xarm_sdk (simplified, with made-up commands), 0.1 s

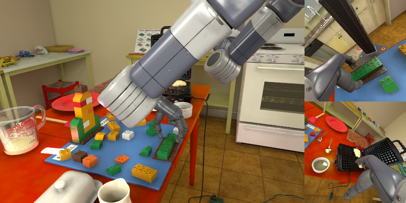R 417 -344 241, 0 0 -100, 100 0 0, 96, tips 15 -12 123, 21 106 124, 4 106 125, -13 107 122, -28 104 102. L 354 50 44, 0 0 -100, 94 34 0, 45, tips 16 -17 124, 24 -77 125, 7 -77 124, -10 -40 59, -22 -40 54. Base. Camera -3 584 414, 58 -73 -35, -79 -62 -2
right.set_servo_cartesian([417.3, -344.0, 240.7, -179.9, 0.1, 90.0])
right.set_gripper_position(850)
right.move_thumb(15.0, -12.0, 123.1)
right.move_index(21.1, 105.7, 124.2)
right.move_middle(4.0, 106.3, 125.3)
right.move_ring(-12.5, 106.7, 121.6)
right.move_little(-28.1, 104.4, 102.2)
left.set_servo_cartesian([354.1, 50.4, 44.1, 180.0, 0.1, 109.6])
left.set_gripper_position(398)
left.move_thumb(15.7, -16.9, 124.1)
left.move_index(24.1, -76.8, 124.9)
left.move_middle(6.8, -76.9, 124.5)
left.move_ring(-10.2, -40.2, 59.3)
left.move_little(-21.9, -39.9, 54.0)
base.move(0.0, 0.0, 0.0)

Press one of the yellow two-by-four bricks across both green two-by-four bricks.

right.set_servo_cartesian([417.5, -343.9, 240.1, -179.9, 0.1, 90.0])
left.set_servo_cartesian([363.9, 47.5, 59.6, 180.0, 0.0, 111.6])
left.set_gripper_position(391)
left.move_thumb(15.0, -16.6, 124.1)
left.move_index(23.4, -76.2, 124.9)
left.move_middle(6.1, -76.2, 124.5)
left.move_ring(-10.2, -40.5, 63.9)
left.move_little(-21.8, -39.9, 56.0)
base.move(0.0, 0.1, 0.0)
